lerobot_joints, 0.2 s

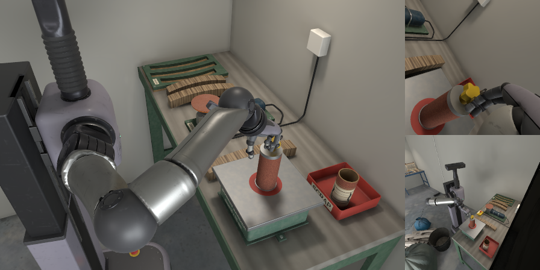R joints 142 66 58 118 98 62 -152, 468 -165 269, 1 0 -100, 92 38 1, 41, tips 13 10 104, 18 62 105, 4 66 105, -8 34 55. Torso joints 754. Base. Camera 220 -712 803, 14 75 -64, 98 -19 0
{"j1.pos": 142.1, "j2.pos": 65.6, "j3.pos": 57.6, "j4.pos": 117.6, "j5.pos": 97.9, "j6.pos": 61.9, "j7.pos": -151.8, "grip.pos": 51, "thumb_x.pos": 12.9, "thumb_y.pos": 10.4, "thumb_z.pos": 104.3, "index_x.pos": 18.0, "index_y.pos": 62.1, "index_z.pos": 105.0, "middle_x.pos": 4.2, "middle_y.pos": 66.3, "middle_z.pos": 105.4, "ring_x.pos": -8.2, "ring_y.pos": 33.7, "ring_z.pos": 55.4, "t1.pos": 754.3, "forward.pos": 0.0, "left.pos": 0.0, "turn_left.pos": 0.0}

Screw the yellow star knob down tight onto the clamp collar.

{"j1.pos": 141.1, "j2.pos": 59.2, "j3.pos": 58.7, "j4.pos": 119.6, "j5.pos": 98.1, "j6.pos": 59.2, "j7.pos": -145.8, "grip.pos": 53, "thumb_x.pos": 13.0, "thumb_y.pos": 10.5, "thumb_z.pos": 104.4, "index_x.pos": 20.0, "index_y.pos": 64.1, "index_z.pos": 105.0, "middle_x.pos": 5.5, "middle_y.pos": 67.8, "middle_z.pos": 105.5, "ring_x.pos": -8.2, "ring_y.pos": 34.2, "ring_z.pos": 54.9, "t1.pos": 754.1, "forward.pos": 0.1, "left.pos": 0.1, "turn_left.pos": 0.0}
